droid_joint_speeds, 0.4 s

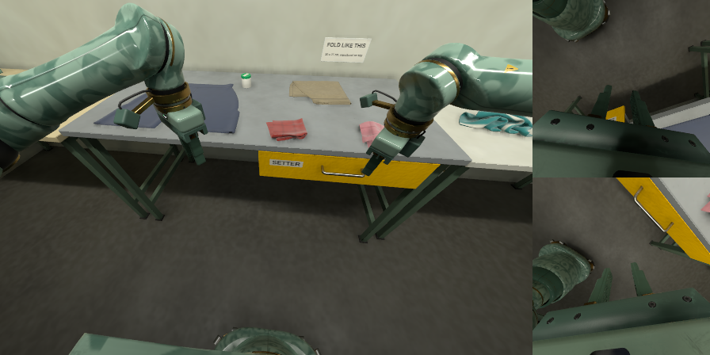R joints 123 46 -108 107 -113 96 -21, 524 -223 964, 14 -2 -99, 77 -62 12, 34. L joints 100 45 -72 108 145 -135 75, 482 205 999, -1 -1 -100, 63 77 -2, 34. Torso joints 244. Base. Head 6 49. Camera 185 8 1276, 66 6 -75, 10 -100 0

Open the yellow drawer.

[-0.17, 0.14, -0.12, 0.26, -0.42, -0.41, -0.04, 0.69, 0.00, 0.00, 0.00, 0.00, 0.00, 0.00, 0.00, 0.69, 0.000, 0.000, 0.000, 0.000, 0.00, 0.00]
